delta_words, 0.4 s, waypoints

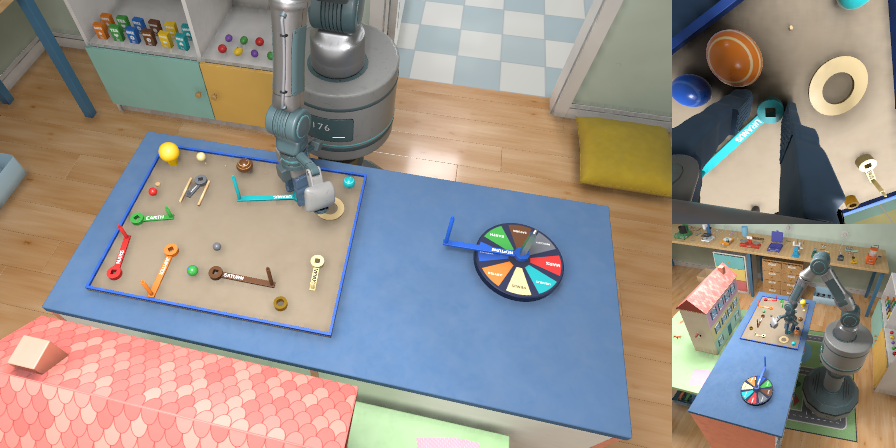R -98 987 742, 5 100 -7, 53 -9 -84, 40. Base. Camera 1009, -1 83 56, 100 1 0

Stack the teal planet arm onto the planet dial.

R left 1 close 17
